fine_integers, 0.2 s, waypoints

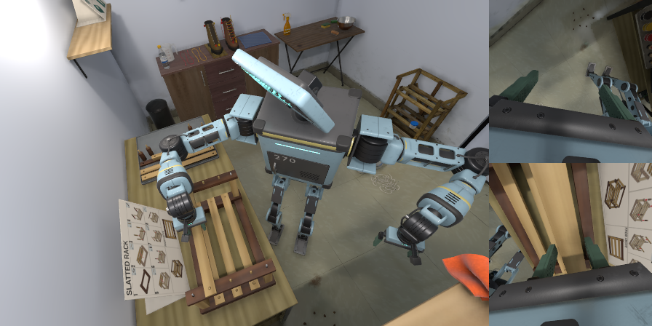R 494 -297 237, 0 0 -100, 67 -75 0, 50. L 261 435 135, 0 0 -100, 0 -100 0, 110. Base. Camera 728 93 1084, -56 -31 -77, -38 92 -9
49396,-29658,23682,29344,11176,-60,4975,26108,43453,13548,31373,-17,-3,11000,0,0,0

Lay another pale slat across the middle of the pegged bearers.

49398,-29633,23827,29349,11167,-31,4975,26077,43471,13545,31369,-15,0,11000,-4,-4,0
